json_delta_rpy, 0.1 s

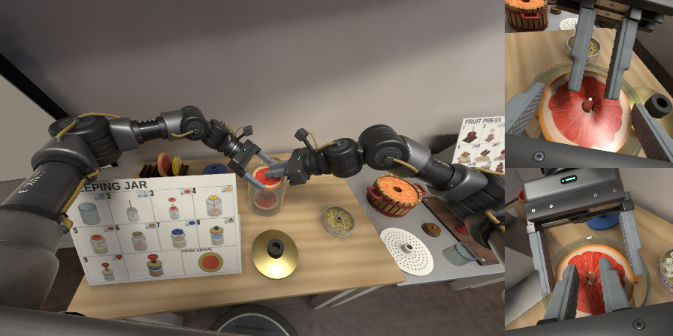R 521 -17 179, 27 78 -56, 94 -33 0, 24. L 524 -4 155, -29 -82 -50, -94 33 0, 97. Base. Head 5 45. Camera 131 7 579, 70 6 -71, 9 -100 0

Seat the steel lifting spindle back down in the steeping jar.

{"right": {"position": {"x": 0.0, "y": 0.9, "z": -1.7}}, "left": {"position": {"x": 0.0, "y": 0.3, "z": -0.3}, "grip": 0.85}}
